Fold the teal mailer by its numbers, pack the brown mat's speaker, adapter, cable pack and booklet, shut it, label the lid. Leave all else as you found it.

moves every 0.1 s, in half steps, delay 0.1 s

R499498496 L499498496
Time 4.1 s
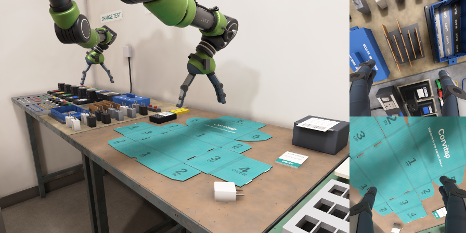C516 R523545447500600500595500532126t500425646i512574647m488574647e485467388 L402541573500600500405500468126t500575645i512426647m488426647e409483493

Lt500502499i500498499m500498499
Lt500510495i500490495m500490495
Lt500520488i500480489m500480489
Lt500524483i500475484m500475484
Lt500519486i500480486m500480486
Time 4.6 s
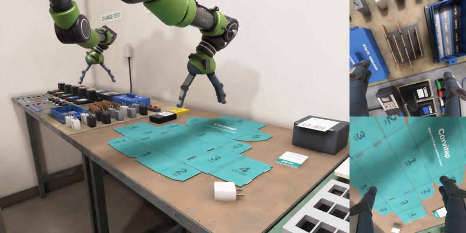C516 R523545447500600500595500532126t500425646i512574647m488574647e485467388 L402541573500600500405500468126t500592636i512409638m488409638e409483493

Lt500511491
hold
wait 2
Rt500498499i500503499m500503499
Rt500490495i500510495m500510495
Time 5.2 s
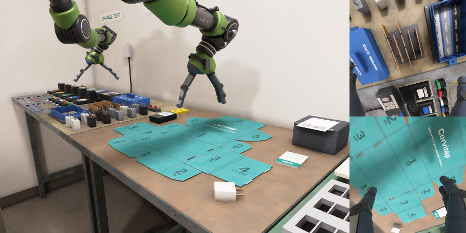C516 R523545447500600500595500532126t500425645i512574647m488574647e485467388 L402541573500600500405500468126t500603627i512398629m488398629e409483493

Rt500480488i500520488m500520488
Rt500476483i500524484m500524484
Rt500480486i500520486m500520486
hold
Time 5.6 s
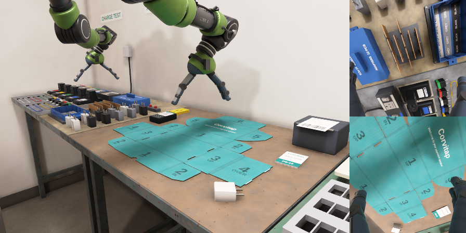C516 R523545447500600500595500532126t500399629i512599631m488599631e485467388 L402541573500600500405500468126t500603627i512398629m488398629e409483493

Rt500495496
hold
Rt500501500i500499500m500499500 Lt500499500i500501500m500501500
R521502490511498497500t500510506i500489506m500489506 L524500501503504500500t500490507i500510506m500510506
R558510478525494494500t500513509i500487509m500487509 L561506506507512498500t500487509i500513508m500513508
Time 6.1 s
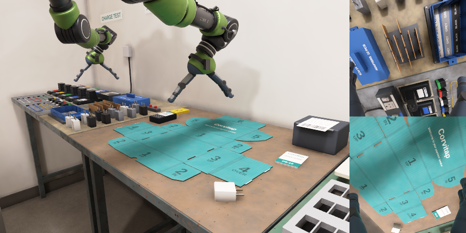C516 R523545447500600501595500532126t500399629i512598632m488598632e485467388 L402541573500600500405500468126t500600629i512401631m488401631e409483493

R594516463539492491500t500512508i500487508m500487508 L596510507508518497500t500487509i500513508m500513508
R614518451546488486500t500511508i500488508m500488508 L617512505510522496500t500489508i500512508m500512508
R622514443549486484500t500513509i500486509m500486509 L627512500511522494500t500488508i500513508m500513508
R619510434548486479500t500512507i500488507m500488507 L632514499511524494500t500488507i500511507m500511507
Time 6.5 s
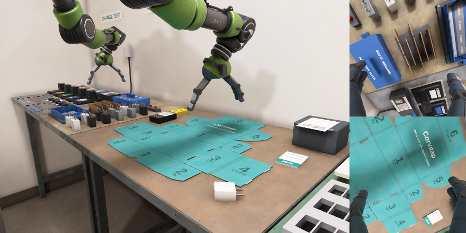C516 R539548442505597523592487536126t500414639i512583641m488583641e489472378 L419543575502600505402503478126t500585640i512416640m488416640e415483492

R616504426546484475500t500512506i500489505m500489505 L630514495511522494500t500488506i500511506m500511506
R610502420542484471500t500504502i500497501m500497501 L630514489511522494500t500489504i500510504m500510504
R606498410539482468500t500512505i500492503m500492503 L630514483511522491500t500491502i500510503m500510503
R601494406536482465500t500509503 L633514478511524491500t500487500i500511501m500511501
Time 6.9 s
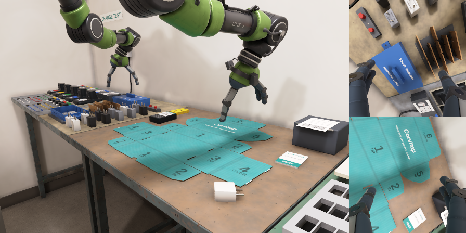C516 R557548431515588546586466538126t500425645i512574646m488574646e492477366 L439546574505599510401506490126t500571646i512429646m488429646e423483489

R594492396532482464500t500517505i500487504m500487504 L632512472511524491500t500488500i500513500m500513500
R588488391530480463500t500520504i500484504m500484504 L634512468511524491500t500489500i500511500m500511500
R581486384526480461500t500496498i500503499m500503499 L632512461510522490500t500488500i500511500m500511500
R573486378522478460500t500489496i500508497m500508497 L631512457508522489500t500488500i500512500m500512500
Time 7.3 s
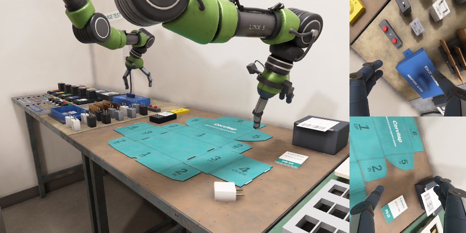C516 R572547415525575562573444539100t500443650i512560650m488560650e492482354 L460548570511598515401511503098t500557646i512442647m488442647e429484486

R564486373516478457500 L631512451508522489500t500489500i500512500m500512500
R556484367515478456500 L629512447508522489500t500489500i500511500m500511500
R546484363510478455500 L626510441508522489500t500489500i500512500m500512500
R538484359506478453500 L626510435505520489500t500496500i500503500m500503500
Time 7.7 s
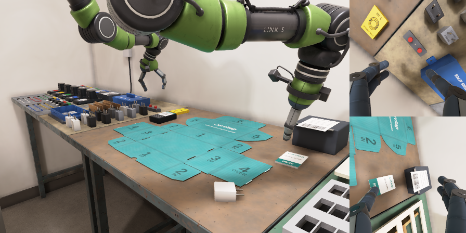C516 R582544396532562571553426541124t500429645i512570647m488570647e489486344 L481550563519597517403516516071t500544646i512456647m488456647e436484481

R530486357502478455500 L623510430505520489500t500485498i500511499m500511499
R524488354496478455500 L622510426505520489500t500498500i500502500m500502500
R515490378496484463500 L620510421507522487500t500487498i500511499m500511499
R506494422495490476500 L617510416505522486500t500504500i500499500m500499500
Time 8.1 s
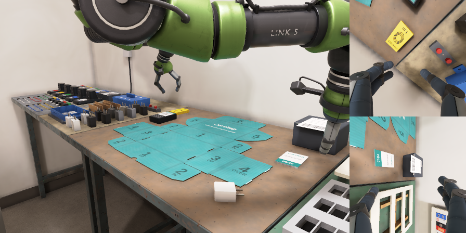C516 R586542372538554576528416546125t500429645i512571646m488571646e484490335 L502552550527595518406521528051t500533645i512465646m488465646e442484476

L614510410504522487500t500504500i500499500m500499500
L611510407503520486500
R499498496 L607510403503520486500
L604508400503520486500
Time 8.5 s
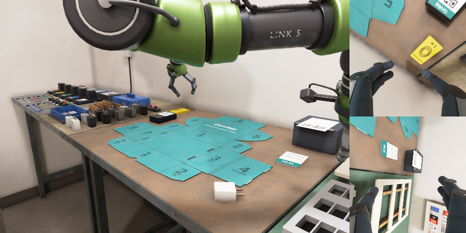C516 R587542370539553575524415547125t500429645i512571646m488571646e483491333 L518554538534593516411526537059t500539645i512462646m488462646e446484470

L600508393501520487500
L596506389501520487500
L593506384500520486500
L590508381500520486500
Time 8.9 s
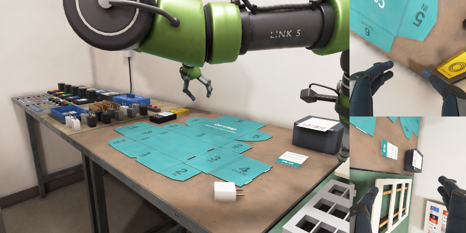C516 R587542369539553575524415547125t500429645i512571646m488571646e483491333 L534555521542590513417532547060t500539645i512462646m488462646e450485463

L585508377500520486500
L580508374500520486500
L574506371497520486500
L570506367497518486500
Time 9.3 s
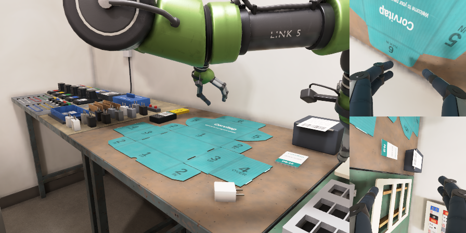C516 R587542369539553575524415547125t500429645i512571646m488571646e483491333 L547557502549587508425537555060t500539645i512462646m488462646e453485456

L564506364496518487500
L561506362496518487500
L555506359496520487500
L551504358494520486500
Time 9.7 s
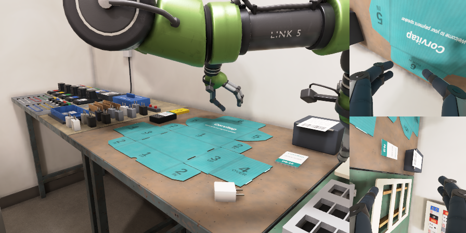C516 R587542369539553575524415547125t500429645i512571646m488571646e483491333 L557558480555583501434543561060t500539645i512462646m488462646e455485449

L545504355494518486500
L538504354493518487500
L527504379494514489500
L514502422496510493500
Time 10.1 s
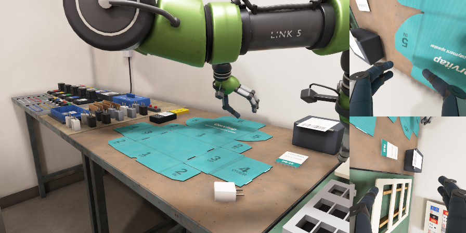C516 R587542369539553575524415547125t500429645i512571646m488571646e483491333 L564559458561579493443549565060t500539645i512462646m488462646e456485442

hold
hold
hold
hold
